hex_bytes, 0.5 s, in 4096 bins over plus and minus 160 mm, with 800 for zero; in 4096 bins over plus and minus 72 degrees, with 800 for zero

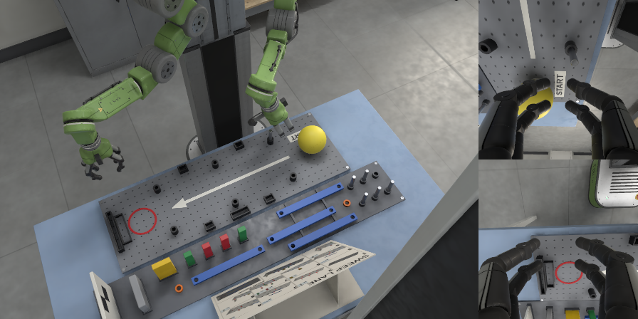R -488 1185 701, 0 100 0, 91 0 42, 49, tips 18 -32 147, 18 32 147, -18 32 147, -18 -32 147. L 86 1210 868, 29 95 13, -42 0 91, 22, tips 18 19 147, 18 -19 146, -18 -18 146, -18 19 147. Base. Camera 1325, -4 85 52, 100 5 0

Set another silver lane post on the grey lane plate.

7FB8018018008008009B98008008008008008008008008008008008004032819087FE8E97FCD2B800800800800800800800800800800800800800800800
